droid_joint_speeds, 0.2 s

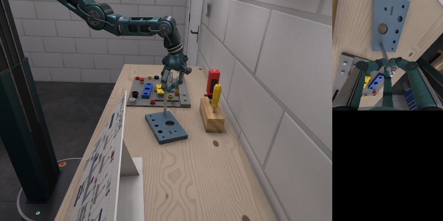R joints 17 51 42 7 -69 164, 619 -159 161, -26 1 -97, -97 3 26, 8, tips 0 -12 152, 11 6 152, -11 7 152. Torso joints 831. Base. Camera 567 -1008 547, 6 86 -51, 100 -4 4

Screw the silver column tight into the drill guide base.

[0.00, 0.04, -0.09, 0.08, 0.03, -0.19, 1.00, 0.000, -0.059, 0.032, 0.076, 0.039, 0.054, -0.070, 0.040, 0.050, 0.000, 0.000, 0.000, 0.00]
